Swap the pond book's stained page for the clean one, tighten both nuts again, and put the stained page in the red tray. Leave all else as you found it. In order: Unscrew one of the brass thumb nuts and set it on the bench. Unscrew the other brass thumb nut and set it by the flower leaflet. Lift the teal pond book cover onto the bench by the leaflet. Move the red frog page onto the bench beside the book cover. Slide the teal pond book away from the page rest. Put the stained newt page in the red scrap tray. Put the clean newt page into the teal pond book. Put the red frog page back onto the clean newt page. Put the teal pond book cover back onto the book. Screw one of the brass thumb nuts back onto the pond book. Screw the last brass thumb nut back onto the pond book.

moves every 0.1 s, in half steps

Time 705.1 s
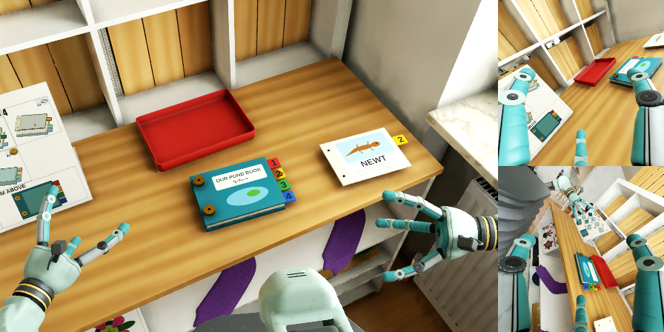C551 R562689366401513510507477597142t500418647i571541647m429541647e656660303 L421693374526514596597491476142t500582647i571459647m429459647e405737270

R499498498 L499498498
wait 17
R502500499502498499500t500501500i499500500m501500500 Lt500499500i499501500m501501500
R509518507512494491500t500509500i492496500m508496500 L499498498501500502500t500491500i492505500m508505500
R517538517523486482500t500512500i490494500m510494500 Lt500488500i490506500m510506500
R524562529534480472500t500511500i491494500m509494500 Lt500489500i490505500m510505500
R526576535538474466500t500508499i491495499m509495499 L499498498501500502500t500492500i490505500m510505500
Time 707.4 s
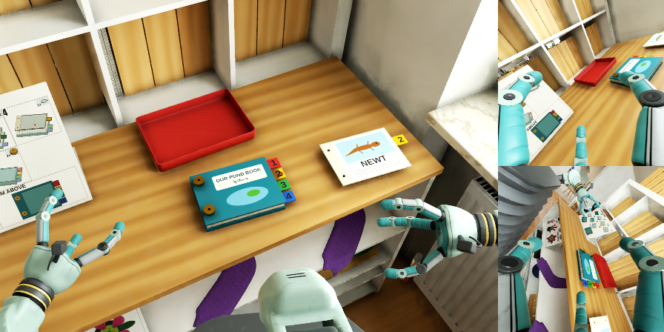C551 R565694368402521505498466594125t500430647i561535647m439535647e656666306 L421693373525514596597492476125t500571647i561465647m439465647e405737270

R522586539537468458500t500506500i491495500m509495500 Lt500494500i490505500m510505500
R513590540537464451500t500505500i491495500m509495500 Lt500495500i490506500m510506500
R504588539536462443500t500506500i490494500m510494500 Lt500495500i491506500m509506500
R495582536536458439500t500507500i490494500m510494500 Lt500493500i490506500m510506500
R487566533537454436500t500508500i490494500m510494500 Lt500492500i490506500m510506500
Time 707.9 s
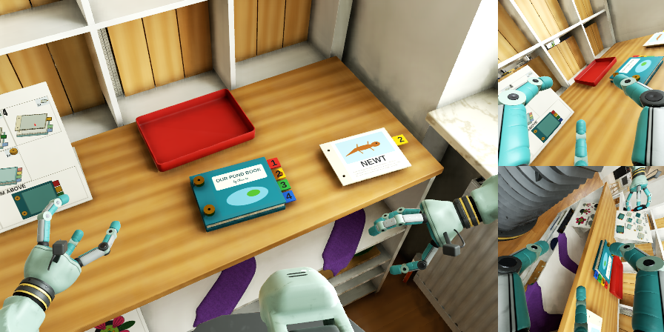C551 R568713376414550492464450578100t500438647i549528647m451528647e650683320 L421693374525514596597493476100t500563647i549472647m451472647e405737270

R481550533540450433500t500508500i490494499m510494499 Lt500491500i490506499m510506499
R474530534548450430500t500508500i490494495m510494495 Lt500492500i490506494m510506494
R471510535553448428500t500508500i490494491m510494491 Lt500492500i490506490m510506490
R467486536562450428500t500508500i489494487m511494487 Lt500492499i489506487m511506487
R463464538566450431500t500511494i496498494m504498494 Lt500489494i496502494m504502494
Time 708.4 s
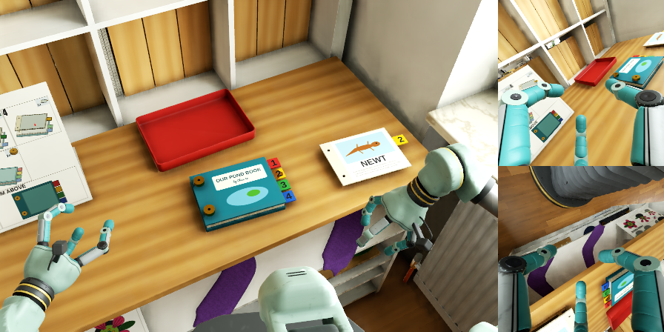C551 R564723384459591493413463534064t500452647i531518638m469518638e638683341 L421693374525514596597493476063t500548647i531482638m470482638e405737270

R461444539570456438500t500512491i497498494m503498494 Lt500488491i497502495m503502495
R461432537569460445500t500512489i498499498m502499498 Lt500488489i499501498m501501498
R462426530566466455500t500511493i496498498m504498498 Lt500489493i496502498m504502498
R466430522557472465500t500514497i486492492m514492492 Lt500486497i486508492m514508492
R477450513539482478500t500499500i500500499m500500499 Lt500501501i500500499m500500499
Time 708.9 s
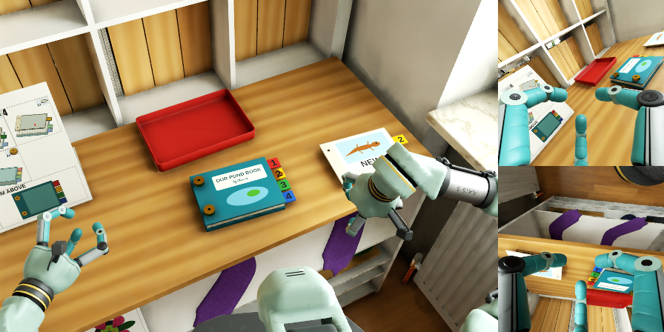C551 R556709393493594534400495494041t500471635i524514632m476514632e627668357 L420693374525514596597493476040t500529635i524486632m476486632e405737270

Rt500498498 Lt500500498i501500500m499500500
Rt500496497 Lt500504497i507496504m493496504
Li504498502m496498502
R501498497
hold
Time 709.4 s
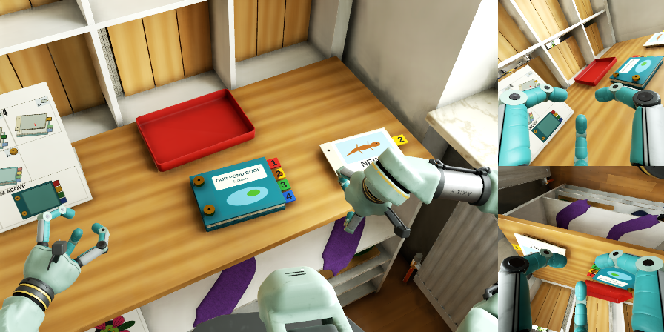C551 R555706394496591541400500491046t500469633i527516632m473516632e625666359 L421693374525514596597493476045t500531633i527485633m473485633e405737270

hold
R501496497 L500496496
R500496496 L500494496
hold
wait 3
L504498499500502500500
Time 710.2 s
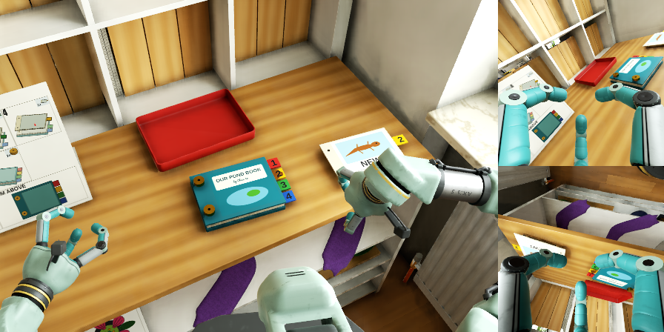C551 R555706394496591541400500491046t500469633i527516632m473516632e625666359 L420693373525514596597493476046t500531633i527485633m473485633e405736270

L510498503499504498500
L518498508499506496500
L530496516498508494500
L542496520498512494500e500504543
L555494526495516493500e502504555
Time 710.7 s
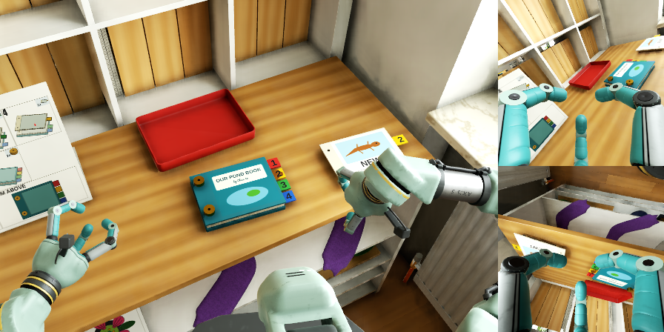C551 R555706394496591541400500491046t500469633i527516632m473516632e625666359 L426693376532515594595489470046t500531633i527485633m473485633e404736274

L565494528495520493500e501502564
L577492532493524492500e499496574
L586492533491526493500e497494581
L596488531490528495500e496488589
L603488528489530498500e496482594
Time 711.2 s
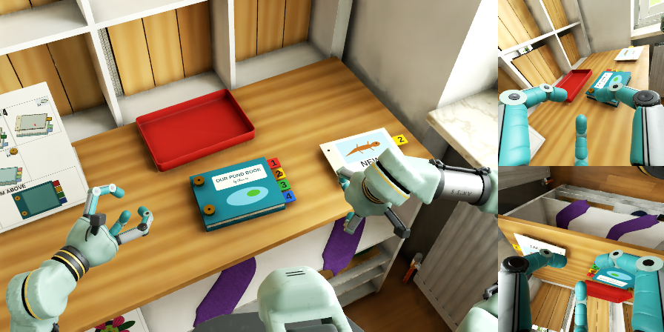C551 R555706394496591541400500491046t500469633i527516632m473516632e625666359 L445692384549518585587482454046t500531633i527485633m473485633e404736289

L611488525487534501500e496476600
L613488520486534503500
L615490515483534507500
L614492507483532511500
L610496502481532516500
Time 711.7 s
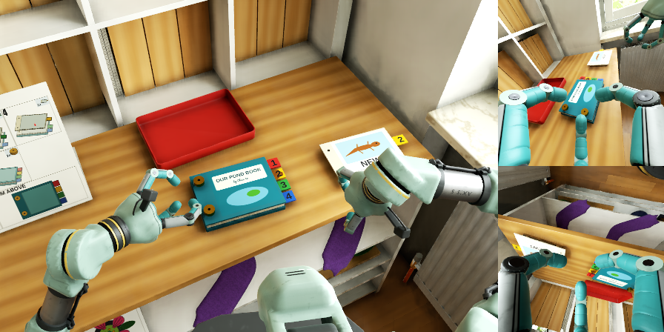C551 R555706394496591541400500491046t500469633i527516632m473516632e625666359 L470691387567530568574479436046t500531633i527485633m473485633e404729312

L604500496480530521500e499434603
L593506492480528525500e496424600
L581514488479524530500e495418592
L568520486481518533500e500414588
L553522488482514537500e502410581
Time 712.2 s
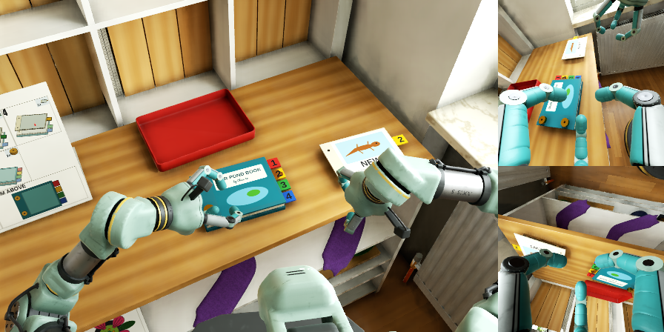C551 R555706394496591541400500491046t500469633i527516632m473516632e625666359 L489694385569553549566483427046t500531633i527485633m473485633e403713333

L538524487484510541500e500406573
L522526489484506541500e501404564
L506528493486500542500e502406555
L492528497488496541500e503410546
L482526498490492540500e500408539
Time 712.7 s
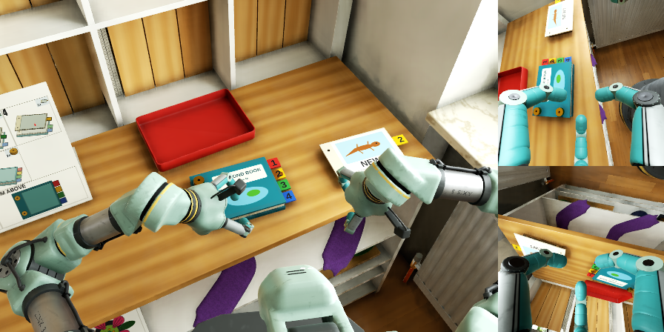C551 R555706394496591541400500491046t500469633i527516632m473516632e625666359 L491702384549577541568496427046t500531633i527485633m473485633e403693347

L472520500492490540500e500410532
L465516503493488537500e501414525
L461512504494486534500e504422520
L460510507495486532500e501430514
L459506505498486527500e499440509
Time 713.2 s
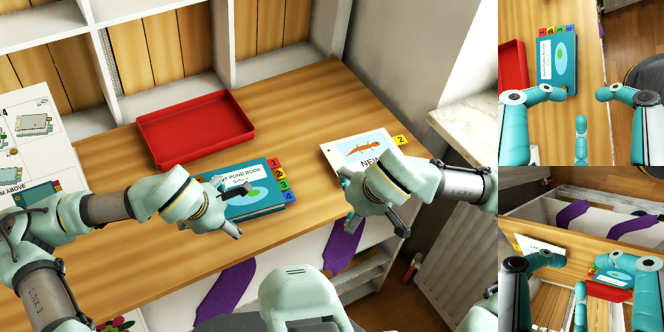C551 R555706394496591541400500491046t500469633i527516632m473516632e625665359 L483706385523589540574511434046t500531633i527485633m473485633e403675352

L462502506499488524500e503448507
L465500505499488520500e500456504
L472498505499490515500e499464503
L479498502500492511500
L485498499
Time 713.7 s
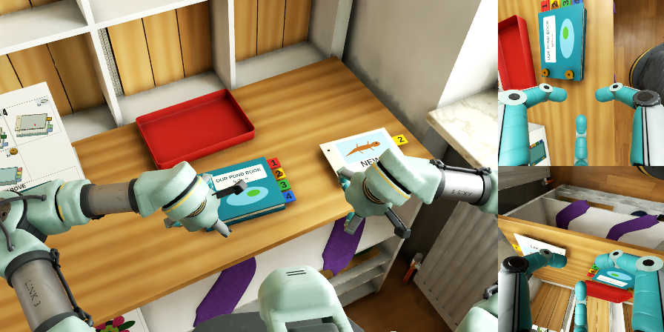C551 R555706394496591541400500491046t500469633i527516632m473516632e625666359 L476706387508591541577520439046t500531633i527485633m473485633e403665353

L493496498500498504500
hold
hold
hold
hold
B504495506
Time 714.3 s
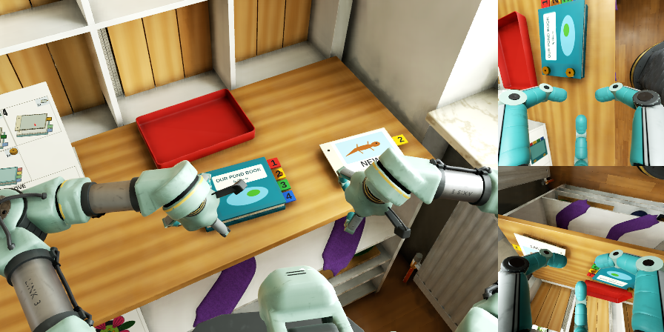C551 R555706394496591541400500491046t500469633i527516632m473516632e625666359 L475706387507591541577521440046t500531633i527485633m473485633e403664353

B511486516
B521475530
R507502506 B530465541
B537457550
B542452557
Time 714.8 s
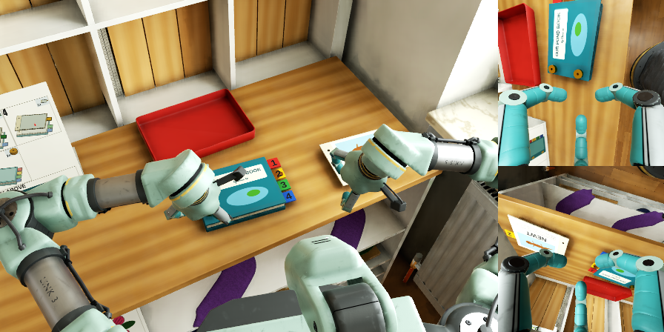C551 R554706410492591541402500480046t500469633i527516632m473516632e627666383 L475706394502591541583521448046t500531633i527485633m473485633e408664354

B545450561
B545450562
B542452558
B538457552
B531464543
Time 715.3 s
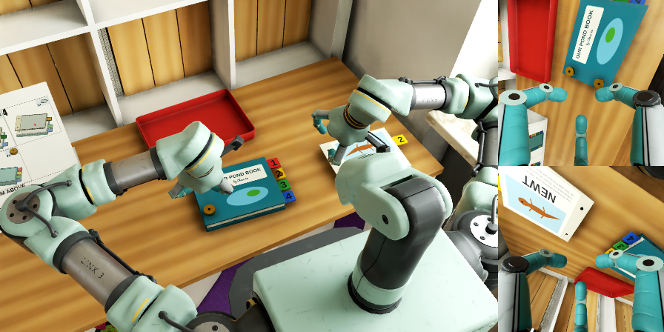C551 R547706440483591538408499461046t500469633i527516632m473516632e624666428 L473706409494591541592521466046t500531633i527485633m473485633e414664355

B523473532
B513484519
hold
hold
hold
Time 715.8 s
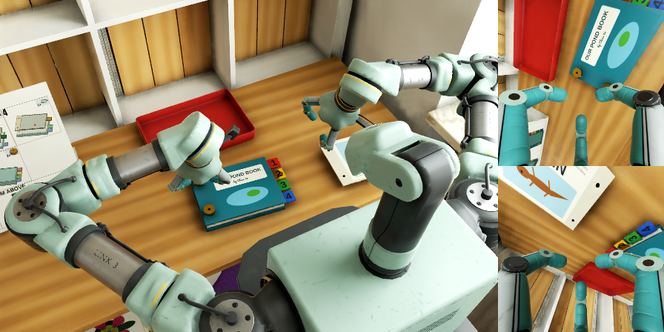C551 R543706448481591537411500455046t500469633i527516632m473516632e621665442 L471706413491591540593521472046t500531633i527485633m473485633e416664355

hold
hold
hold
hold
hold
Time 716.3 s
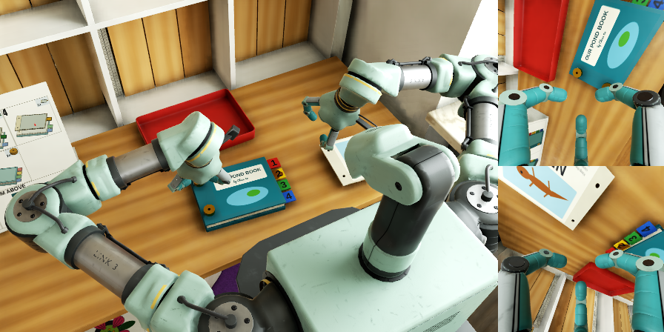C551 R543706449481591537411500455046t500469633i527516632m473516632e621666441 L471706413491591540593521472046t500531633i527485633m473485633e416664356

hold
hold
hold
R491502493498492501500 L502512495489530511500
R478508487496482501500 L506526489478560519500
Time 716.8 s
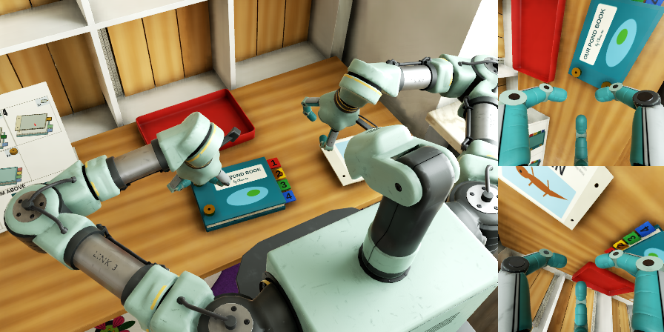C551 R543706448481591537411500455046t500469633i527516632m473516632e621666441 L471707413492591540592522469046t500531633i527485633m473485633e416664356

R462518478494470502500 L511546485464586523500
R449524473493460503500 L512556482456592519500
R435530465489450504500 L514564482451594513500e517504528
R425534463487444505500 L514562482454594507500
R419536458487440505500 L512552482463596504500
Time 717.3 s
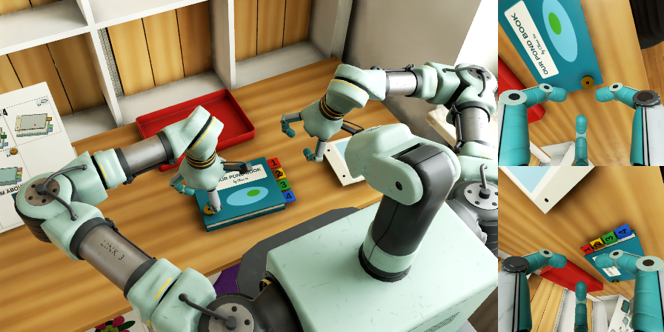C551 R529713441468593521432493427046t500469633i527516632m473516632e616672443 L475721408498600510541509409046t500531633i527485633m473485633e419662360

R419540457487438505500 L509540486473592502500
R419538457487438505500 L505522490485564499500
R422536460487440505500 L502508495491532499500
R428532464490446506500
R438528468490454506500 L501496497500502500500
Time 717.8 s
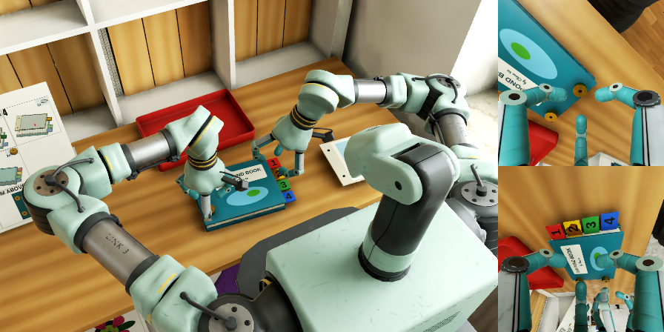C551 R512721432461592496471483406046t500469633i527516632m473516632e604680444 L476725407500600499507499400046t500531633i527485633m473485633e421661363

R452520476493464505500
R467514483494474502500
R483506489 L499498498
R493502494498494501500
hold
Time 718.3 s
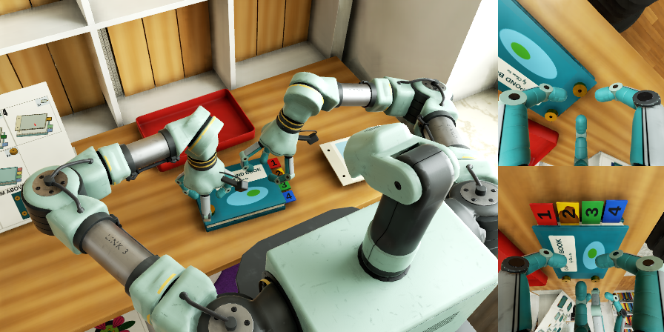C551 R506724429462591487485480403046t500469633i527516632m473516632e597683444 L475725407500600500506500400046t500531633i527485633m473485633e421661363

hold
hold
R502516499 L502510499500508500500t500497500i496502500m504502500
R504534500 L504524500500514500500
R504546500 L504538500500518500500t500497500i496502500m504502500
R503544501 L504542500500516500500t500497499i497501499m503501499
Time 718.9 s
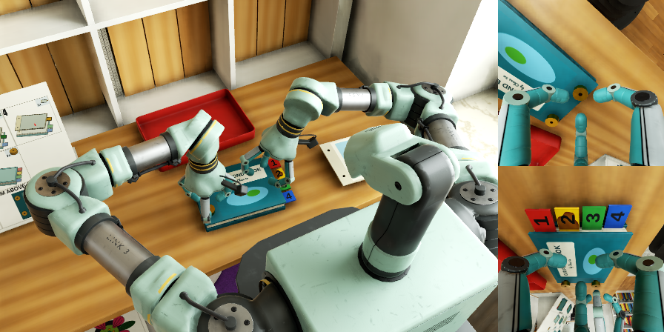C551 R506729429462591486486479403046t500469633i527516632m473516632e598686443 L476728407500600500500500400039t500528633i524487633m477487633e422663363

R502536499 L502540499t500490496i489506494m511506494
R501528497 L501532497t500497499i496502498m504502498
R501516497 L501518497t500493497i490506495m510506495
L501508497t500504502i505497503m495497503
Ri499499500m501499500 Li506497504m494497504
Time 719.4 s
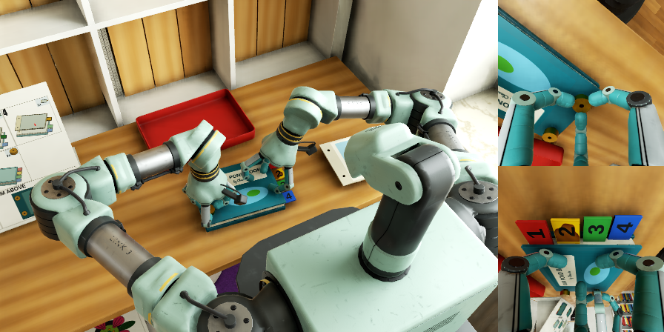C551 R506734430461591487486480403046t500470632i527516632m473516632e599689442 L476735407500600500496500400023t500521630i516491629m483490629e422666364

Rt500503500i495496498m506497498 Lt500505503i508496505m492496505
Rt500506498i490494496m510494495 Lt500502501i504498502m496498502
Rt500508497i489493495m511493494 Li501499500m499499500
Rt500496502i504503502m495503502 Li499500499m501500499
Rt500493503 Lt500493500i495503499m505503499
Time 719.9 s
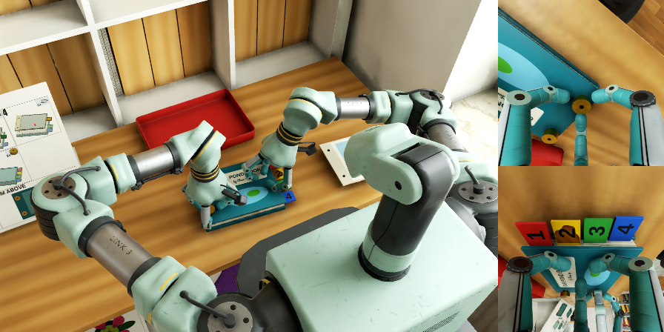C551 R506735430461591487486480403028t500475630i518510628m482510628e599689442 L476735407500600500496500400036t500526632i523487633m477487633e422666364

Rt500491504 L501496497500498500500t500494500
Rt500492504i505502502m496502502 L499498498500496500500
Rt500493503i504501502 L500498500t500497500i496502500m504502500
L500498500500496500500t500496497i493504496m507504496
Rt500494503i503501502 L500498500501496502500t500488491i482510486m518510486
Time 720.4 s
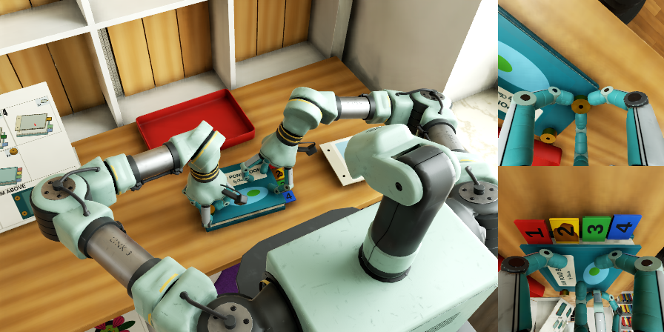C551 R506734429461591487486480403045t500469632i525515632m473515633e599689442 L476735407500600500498500400023t500519633i517490632m483490632e422667364

Ri504501502 L502498499501484502500t500483487i477513479m523513479
L502496499500464500500t500485490i479512483m520512483e499520498
L502494499502446499500t500487492i482511486m518510486
Rt500495503 L502494499502438499500t500489493i483509488m516510488
Ri504501502 L502494499500436500500i484509488
